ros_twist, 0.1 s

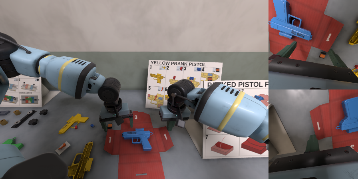R 558 42 834, 0 0 -100, -53 85 0, 0. L 442 252 838, 3 -5 -100, -63 78 -6, 110. Base. Camera 222 44 1230, 74 41 -53, 49 -87 0

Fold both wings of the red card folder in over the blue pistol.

right_twist: {linear: {x: 0.022, y: -0.040, z: -0.023}, angular: {x: 0.00, y: 0.00, z: 0.00}}
right_gripper: {position: 0.000}
left_twist: {linear: {x: -0.028, y: 0.028, z: -0.017}, angular: {x: 0.00, y: 0.00, z: 0.00}}
left_gripper: {position: 0.110}
cmd_vel: {linear: {x: 0.000, y: 0.000}, angular: {z: 0.00}}
